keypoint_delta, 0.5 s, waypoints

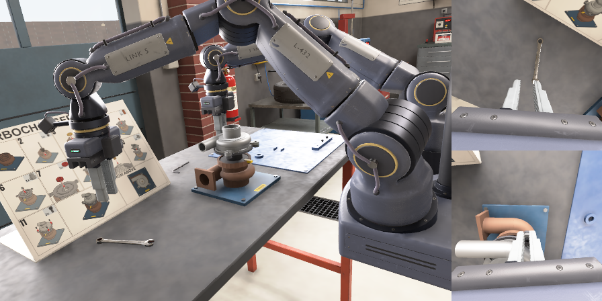R -38 257 926, 0 100 0, 53 0 85, 8. L -264 256 579, 0 100 1, 21 -1 98, 22. Base. Camera 394, -3 32 95, 100 10 0

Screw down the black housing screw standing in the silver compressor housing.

R507500504481500526518500473 L500500500 B500500500
